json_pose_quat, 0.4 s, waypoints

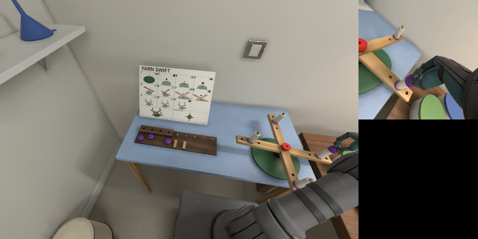R 414 -419 158, 1 14 -99, 100 4 2, 1, tips 13 32 104, 18 45 104, 4 45 104. Base. Camera 13 173 683, 64 11 -76, 17 -99 0
{"arm": {"position": [0.414, -0.419, 0.158], "rotation": [0.045, -0.691, -0.719, -0.057], "gripper": 0.001, "thumb": [0.013, 0.032, 0.104], "index": [0.018, 0.045, 0.104], "middle": [0.004, 0.045, 0.104]}, "base": [0.000, 0.000, 0.000]}

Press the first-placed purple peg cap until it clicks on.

{"arm": {"position": [0.414, -0.416, 0.157], "rotation": [0.044, -0.688, -0.723, -0.045], "gripper": 0.007, "index": [0.018, 0.051, 0.107], "middle": [0.004, 0.051, 0.107]}}
